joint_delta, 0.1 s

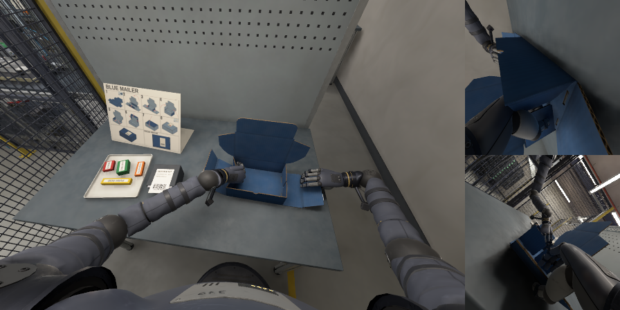R joints 26 33 -12 48 107 -93 -123, 502 -293 30, 21 55 -80, -13 83 54, 35, tips 15 22 124, 21 72 125, 4 72 125, -12 73 121, -28 74 109. L joints 26 25 -58 92 21 -33 -57, 558 24 28, 81 5 -58, 6 98 17, 0, tips 16 -40 123, 18 -53 126, 3 -49 124, -12 -46 120, -28 -48 109. Torso joints 824. Base. Head 4 51. Camera 123 6 680, 63 5 -78, 8 -100 0

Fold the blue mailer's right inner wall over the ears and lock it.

R507498498490498498498496t500503500i500496500m500496500r500496500l500496500 L496497497484494514496500t502473487i501519492m501506497r500500500l500500500 B500500500
